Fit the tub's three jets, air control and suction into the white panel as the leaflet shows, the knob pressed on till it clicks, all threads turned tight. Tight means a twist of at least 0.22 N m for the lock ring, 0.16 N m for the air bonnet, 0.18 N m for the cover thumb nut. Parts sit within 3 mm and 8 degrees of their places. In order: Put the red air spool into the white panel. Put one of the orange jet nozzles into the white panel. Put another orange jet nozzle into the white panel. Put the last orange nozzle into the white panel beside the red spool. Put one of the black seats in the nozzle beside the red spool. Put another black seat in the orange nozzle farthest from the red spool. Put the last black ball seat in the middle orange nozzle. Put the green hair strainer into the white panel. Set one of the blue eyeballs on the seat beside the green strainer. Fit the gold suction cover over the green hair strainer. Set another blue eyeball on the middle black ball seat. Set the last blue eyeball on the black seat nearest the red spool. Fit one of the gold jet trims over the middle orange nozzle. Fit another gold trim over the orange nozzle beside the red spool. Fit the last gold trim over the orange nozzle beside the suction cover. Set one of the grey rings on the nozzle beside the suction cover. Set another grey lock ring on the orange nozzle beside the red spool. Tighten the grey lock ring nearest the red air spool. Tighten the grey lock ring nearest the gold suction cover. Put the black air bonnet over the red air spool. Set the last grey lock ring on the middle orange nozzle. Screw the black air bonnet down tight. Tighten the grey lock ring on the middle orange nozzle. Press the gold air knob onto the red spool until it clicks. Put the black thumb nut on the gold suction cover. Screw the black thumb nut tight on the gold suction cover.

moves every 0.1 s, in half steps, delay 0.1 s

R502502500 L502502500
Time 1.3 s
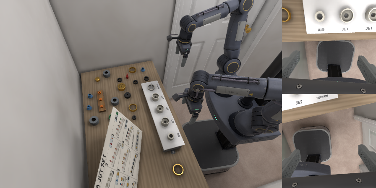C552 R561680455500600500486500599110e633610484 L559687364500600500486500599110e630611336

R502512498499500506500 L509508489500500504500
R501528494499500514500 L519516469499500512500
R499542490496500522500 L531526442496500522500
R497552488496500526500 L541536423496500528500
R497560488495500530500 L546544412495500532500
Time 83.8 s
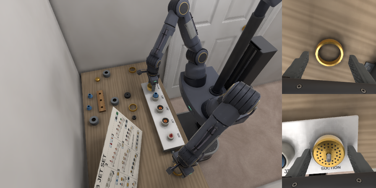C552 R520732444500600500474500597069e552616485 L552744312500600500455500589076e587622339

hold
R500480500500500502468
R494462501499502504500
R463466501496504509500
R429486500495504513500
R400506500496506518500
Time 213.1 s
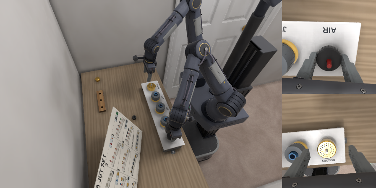C552 R511707444492600498475500597073e568610489 L544731352500600500509500400046e568632414

L500502502500618500500
L500502502500618500500
L500502502502620500500
L500502502502620500500
L500502502502610500500
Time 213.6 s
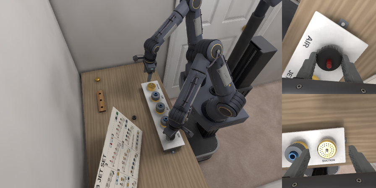C552 R511707444492600498475500597073e568610489 L544731352500600499420500440046e575622402

L500502502502576500500
L502502502502538500510
L502502502502514500500
L502502502502510500500
hold
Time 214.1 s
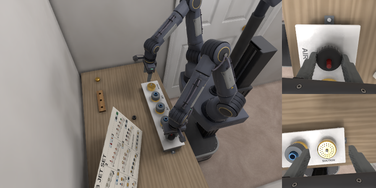C552 R511707444492600498475500597073e568610489 L544731352500600500402500482046e579617394

hold
hold
hold
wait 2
L502502500500454500500
L502502500500408500500e483522545
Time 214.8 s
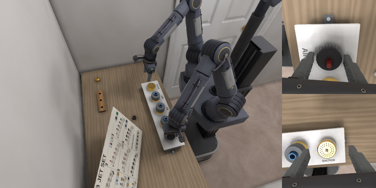C552 R511707444492600498475500597073e568610489 L544731352500600500402500483056e579617394

L500502500498384500500
L500502500500386500500
L502502500500384500500
L502502500500386500500
L502502500500382500500
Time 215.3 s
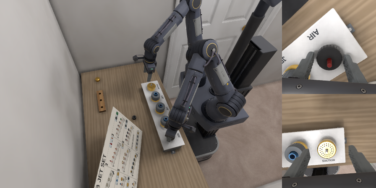C552 R511707444492600498475500597073e568610489 L544731352500600500462500408056e572625407

L502502500500382500500
L502502498500386500500
L502502498498384500500
L502502498498386500500
L502502500500390500460
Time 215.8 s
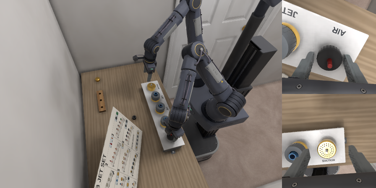C552 R511707444492600498475500597073e568610489 L544731352500600500560500420056e566638418

L502502500500426502460
L502502500500464500460
L502502498500490500500
hold
L500502500500500502460
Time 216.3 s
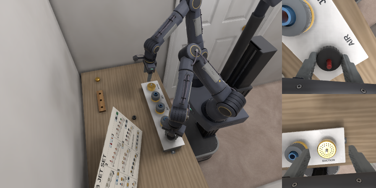C552 R511707444492600498475500597073e568610489 L544731352501600500589499455047e563644422

L500502500500500502490
L500502500500502500490
L500502500502502500490
hold
hold
L500502500500546502500
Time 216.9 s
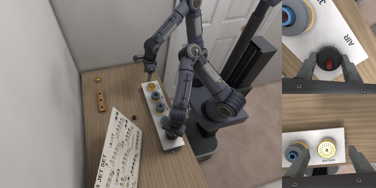C552 R511707444492600498475500597073e568610489 L544731352501600500589499455046e563644422

L500502500500592502500
L500502500502614502500
L500502500502616500500
L500502500502618500500
L500502500502616500500
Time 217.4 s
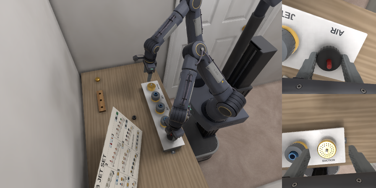C552 R511707444492600498475500597073e568610489 L544731352500600500547499412046e567636417

L500502502502616500500
L500502502502618500500
L500502502502618500500
L500502502502618500500
L500502502502616500500
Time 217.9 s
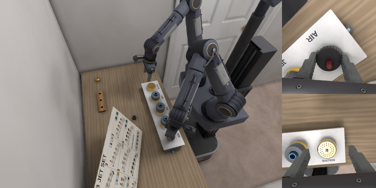C552 R511707444492600498475500597073e568610489 L544731352500600499449499414046e573624406

L499502504502610500500
L499502504502576498500
L501502504502536498510
L501502504502514498500
L501502504502508498500
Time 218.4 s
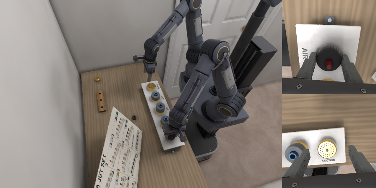C552 R511707444492600498475500597073e568610489 L544731352499600499402499480046e578618396

L501502504502506498500
hold
hold
hold
hold
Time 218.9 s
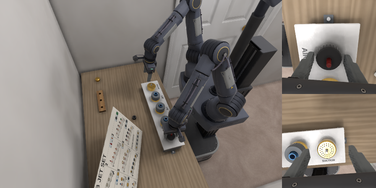C552 R511707444492600498475500597073e568610489 L544731352500600500401500484056e578617395

L502502500500456500500e494506517
L502502500500412500500
L502502500500390500500
L500502498500390502500
L500502500500388502500
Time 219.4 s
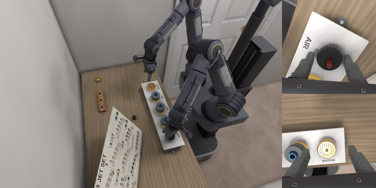C552 R511707444492600498475500597073e568610489 L544731352500600500427500432056e575621401

L502502500500396500460
L502502498500430500460
L502502498500468500460
hold
L502502500500498500460
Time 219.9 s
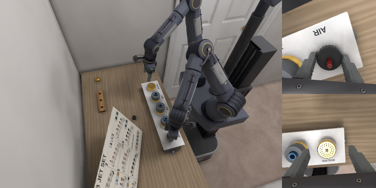C552 R511707444492600498475500597073e568610489 L544731352500600500481500402046e570629411

L502502500500500500490
L502502500500500500490
L502502500500502500490
hold
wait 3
R513506476
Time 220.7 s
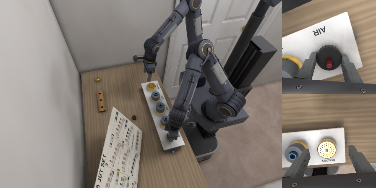C552 R511707444492600498475500597073e568610489 L544731352500600500481500402046e570629411

R525514450
R536520422
R544524403
R547526399
R543524409500494500500
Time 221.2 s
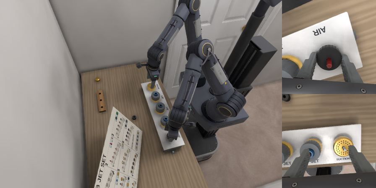C552 R517710430492600498475500597073e565610482 L544731352500600500481500402046e570629411

R532518431500470500500
R521512457500442500500
R513506476498416498500
R510506482500398498500
R509504484500390498500
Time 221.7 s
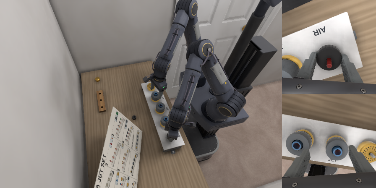C552 R524714414493600496442500582073e560612473 L544731352500600500481500402046e570629411

R511504486502390498500
R511504486502388498500
R511506486502390500500
R509506486502390500500
R511506486502388500500
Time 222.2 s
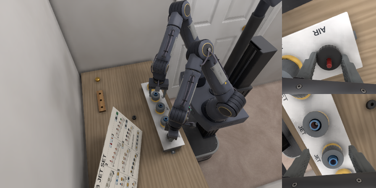C552 R527715410500600494400500497073e552616475 L544731352500600500481500402046e570629411

R509506487502390500500
R509506487502388502500
R509506487500390502500
R509506486500390502500
R509506486502392502500
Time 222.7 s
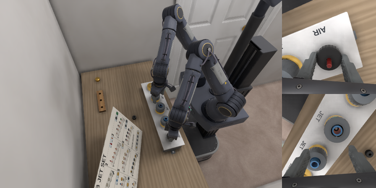C552 R529716407504600498448500415073e543622475 L544731352500600500481500402046e570629411

R509506486500392502500
R509506487500390502500
R507506487499390504500
R507506485497388504500
R507508487498392502500
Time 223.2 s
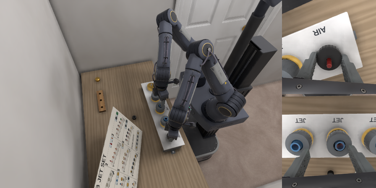C552 R530717403502600501543500410073e536628473 L544731352500600500481500402046e570629411

R507508487498392502500
R507510485498396502500
R509520486498420502500
R507530487500450500500
R506542493500474500500
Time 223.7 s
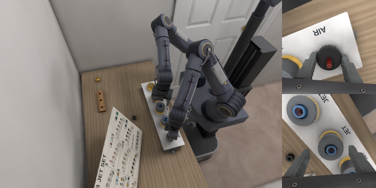C552 R532720399500600500597500477073e530635473 L544731352500600500481500402046e570629411

R505548497
R504536501
hold
hold
hold
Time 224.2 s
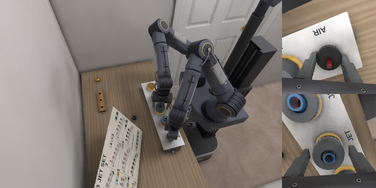C552 R532728398500600500599500488073e527639470 L544731352500600500481500402046e570629411

hold
R500502500500500500460
R500502500500500500460
R502502500500500500460
hold
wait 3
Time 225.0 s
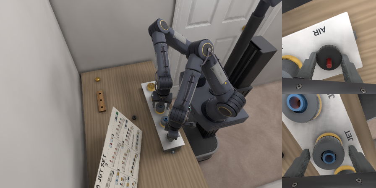C552 R532728398500600500599500488073e527639470 L544731352500600500481500402046e570629411

R502500500500500500460
R504500501500500500460
R504500501500500500490
R504500501500500500490
R504500501500500500490
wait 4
R504500501500500500517
hold
hold
hold
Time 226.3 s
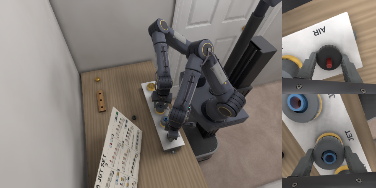C552 R532728398500600500599500488056e527639470 L544731352500600500481500402046e570629411

hold
hold
R500502500
hold
hold
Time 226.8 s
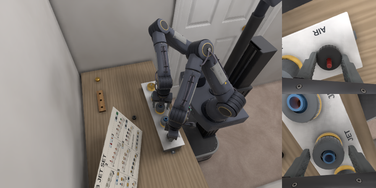C552 R532728398500600500599500488073e527639470 L544731352500600500481500402046e570629411

hold
R502484500500538500500
R502468502502576500500 L502502500500506500500
R498460510502598500500e531462510 L502502500500542502500
R494462519502606498500 L502502500500582500500
R490470531500608498500 L502502500500606500500
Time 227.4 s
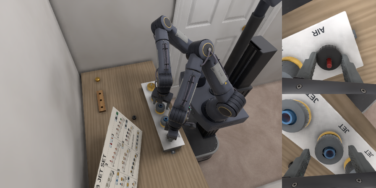C552 R532722399500600501585500447073e531634470 L544731352500600500470500405046e571628410

R486478538500608498500 L502502500500612500500
R483486542502608498500 L502502500500612500500
R483488543502606498500 L502502500502606500490e530464441
R485488542500606498500 L502502500502572502490
R485488544500608498500 L502502498500538502510
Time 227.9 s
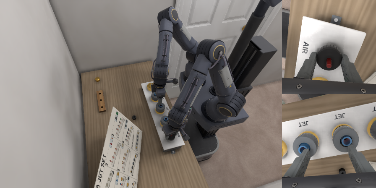C552 R528717408503600500506500400073e539625477 L544732353501600500406501466046e577619397

R483490543498608498500 L502502500500518500500
R481490543498606498500 L500502500500512500500
R481490543498608498500
R483490542500606498500 L502500500
R483490542498606500500
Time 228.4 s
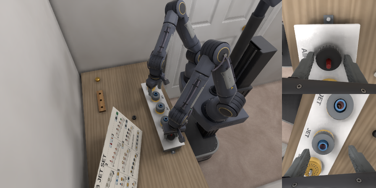C552 R523714418503600496427500431073e549618484 L544732352500600500401500484056e578617394

R481488543498608500500
R481490545498608500500
R481490545498608500500
R481490543500608502500
R481490543500608502500
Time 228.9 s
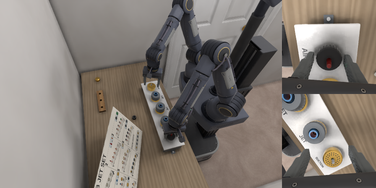C552 R518710430498600493404500529073e559613489 L544731352500600500401500484056e579617394

R481490545500606502500
R483490545498602502500
R483490542498584502500
R487492536500556500500
R491496523500530500500
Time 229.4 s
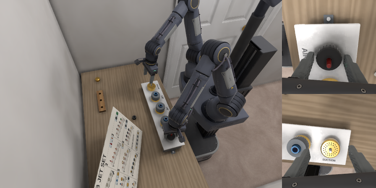C552 R513707441492600496462500593073e566611491 L544731352500600500401500484056e578617394

hold
hold
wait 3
R502502498
hold
hold
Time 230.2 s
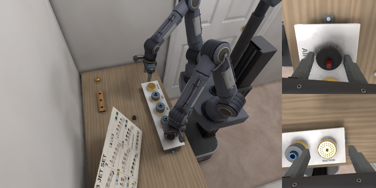C552 R511707444492600497475500597073e567611492 L544731352500600500401500484056e578617394

hold
L502502500500500500460
L502502500500500500460
L502502500500500500460
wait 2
L502502498500500500460
L502502498500500500490
L502502498500500500490
L502502498500518500490
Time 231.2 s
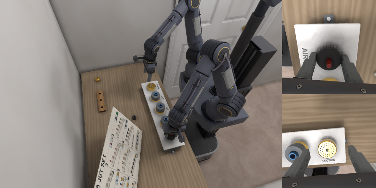C552 R511707444492600497475500597073e567611492 L544731352500600500401500484046e578617394

L502502498500548500500
L500502500500574500500
L502502500500582500500e513488474
L500502500500584502500e511490484
L500502500500586500490e506496493
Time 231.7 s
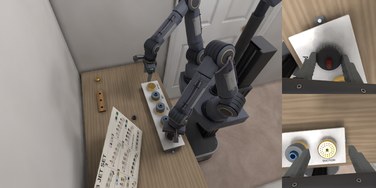C552 R511707444492600497475500597073e567611492 L544732352500600500402500518046e581615389

L502502502500570500490e502498500
L502502500500542500490
L502502502500522500511e501500506
L502502500502514500500
hold
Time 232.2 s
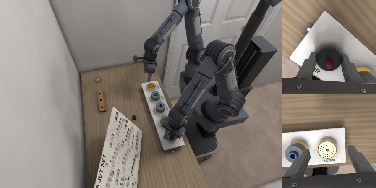C552 R511707444492600497475500597073e567611491 L544732352500600500424500565046e580615389

L500502500500508500500
hold
hold
hold
hold
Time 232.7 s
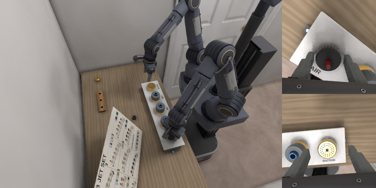C552 R511707444492600497475500597073e567611492 L544732352500600500428500569056e580615389

hold
R511506476 L502478500
R522512451 L504454499500500500540
R535518428 L513434488500506502540
R539522420500496500500 L526428475498514502540
R532518431500468500500 L544438454497524504540
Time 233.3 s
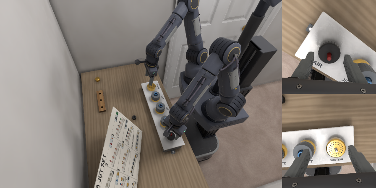C552 R515709436492600497475500597073e564611487 L545723352500600500429500570057e587612390

R522512453500434500500 L559454439497530504538
R517508469500408498500 L572468429497532504500
R515508475502398498500 L572478427495532503500
R513508474502394498500 L572482425495532503500
R513508474502390498500 L575484423497534504500
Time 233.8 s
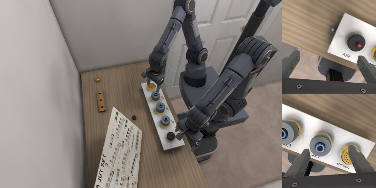C552 R521712423495600495426500567073e558613483 L559711337496600498448499585110e608605379

R515508475500390500500 L574486425497534504500e550500474
R515508477500392500500 L569488430497530504500e528500491
R513508478502392500500 L556488444498522502500
R513508478502392500500 L541490461498514502500
R513506476502390502500 L523496478
